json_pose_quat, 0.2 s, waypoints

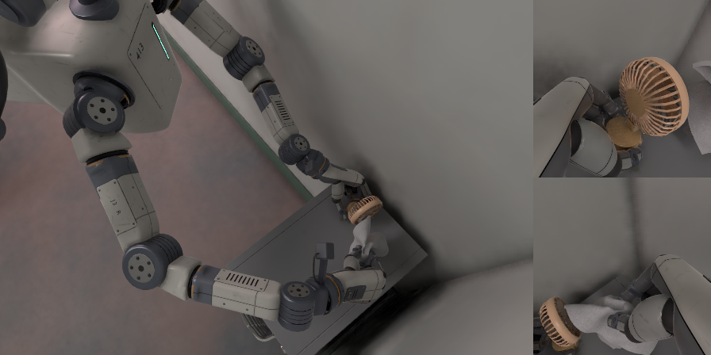R 572 -315 126, 13 70 -71, 98 -19 -1, 0, tips 15 36 125, 16 54 126, 6 45 63, -10 43 56, -22 42 51. L 567 -193 15, 34 -69 -63, -92 -39 -7, 21, tips 17 -22 124, 15 -71 125, 6 -45 63, -10 -43 56, -22 -41 51. Camera 440 -467 855, -12 38 -92, 99 13 -7
{"right": {"position": [0.572, -0.315, 0.126], "rotation": [0.247, -0.712, -0.588, -0.292], "gripper": 0.000, "thumb": [0.015, 0.036, 0.125], "index": [0.016, 0.054, 0.126], "middle": [0.006, 0.045, 0.063], "ring": [-0.010, 0.043, 0.056], "little": [-0.022, 0.042, 0.051]}, "left": {"position": [0.567, -0.193, 0.015], "rotation": [0.209, 0.744, -0.512, 0.374], "gripper": 0.021, "thumb": [0.017, -0.022, 0.124], "index": [0.015, -0.071, 0.125], "middle": [0.006, -0.045, 0.063], "ring": [-0.010, -0.043, 0.056], "little": [-0.022, -0.041, 0.051]}}

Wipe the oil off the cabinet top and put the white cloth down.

{"right": {"rotation": [0.248, -0.712, -0.588, -0.292], "thumb": [0.020, 0.079, 0.102], "index": [0.025, 0.013, 0.100], "ring": [-0.011, 0.043, 0.056]}, "left": {"position": [0.567, -0.192, 0.012], "rotation": [0.209, 0.746, -0.512, 0.371], "gripper": 0.007, "thumb": [0.018, -0.056, 0.113], "index": [0.020, -0.039, 0.113], "ring": [-0.011, -0.043, 0.055], "little": [-0.021, -0.041, 0.052]}}
